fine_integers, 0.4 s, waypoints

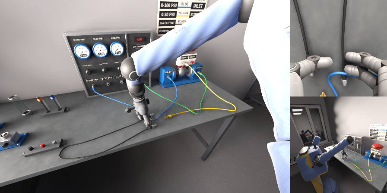R 600 -26 6, 6 -15 -99, 92 39 0, 26, tips 0 -25 158, 15 23 160, -15 24 160. Base. Head -3 36. Camera 143 -7 523, 80 -4 -59, -5 -100 0
59965,-2597,573,16510,25050,-1376,2578,0,-2474,15847,1517,2327,15986,-1517,2383,15969,0,0,0,-502,6290

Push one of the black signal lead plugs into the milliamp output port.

58938,177,1356,15960,25407,-1335,2417,0,-2515,15857,1517,2388,16044,-1517,2030,15932,9,3,2,-480,6290
